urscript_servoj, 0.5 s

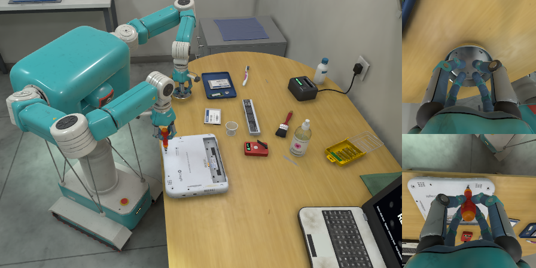R joints 106 43 -72 94 105 -92 -7, 468 -76 879, 0 3 -100, 14 99 3, 17, tips 0 -16 121, 14 0 122, 0 14 122, -16 0 122. L joints 81 87 -70 140 -85 81 16, 333 292 775, 0 0 -100, 58 -82 0, 22, tips 0 17 123, 17 0 123, 0 -18 124, -17 0 123. Torso joints 250. Base. Camera 921 -764 1674, -30 65 -69, 90 44 3
servoj([1.8576, 0.7441, -1.2648, 1.6455, 1.8258, -1.6131, -0.1190]) # right
rq_move(221) # right
set_thumb([0.000, -0.016, 0.121]) # right
set_index([0.014, 0.000, 0.122]) # right
set_middle([0.000, 0.014, 0.122]) # right
set_ring([-0.016, 0.000, 0.122]) # right
servoj([1.4127, 1.5230, -1.2225, 2.4417, -1.4823, 1.4120, 0.2831]) # left
rq_move(211) # left
set_thumb([0.000, 0.017, 0.123]) # left
set_index([0.017, 0.000, 0.123]) # left
set_middle([0.000, -0.018, 0.124]) # left
set_ring([-0.017, 0.000, 0.123]) # left
set_torso([0.250])
set_base([0.000, 0.000, 0.0000])

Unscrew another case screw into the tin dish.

servoj([1.9303, 0.7507, -1.3720, 1.6455, 1.8695, -1.5436, 1.0400]) # right
rq_move(251) # right
set_thumb([0.000, 0.014, 0.099]) # right
set_index([-0.025, 0.007, 0.086]) # right
set_middle([0.005, -0.026, 0.084]) # right
set_ring([0.023, 0.008, 0.087]) # right
servoj([1.4086, 1.5217, -1.2251, 2.4419, -1.4880, 1.4093, 0.2835]) # left
rq_move(212) # left
set_thumb([0.000, 0.018, 0.124]) # left
set_middle([0.000, -0.018, 0.123]) # left
set_ring([-0.018, 0.000, 0.124]) # left
set_torso([0.252])
set_base([0.000, 0.000, -0.0001])
